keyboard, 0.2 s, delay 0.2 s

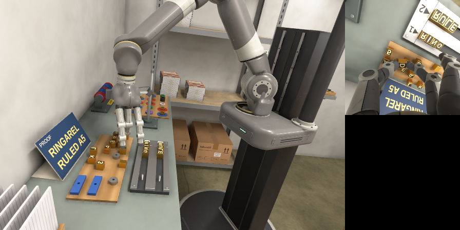R -132 386 718, -1 100 0, 45 0 -89, 17, tips 0 -21 175, 30 100 174, 0 19 177, -30 100 174. Base. Camera 463, 5 39 92, 99 -13 0

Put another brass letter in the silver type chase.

> d42 s25 i1 q19 j1 x15
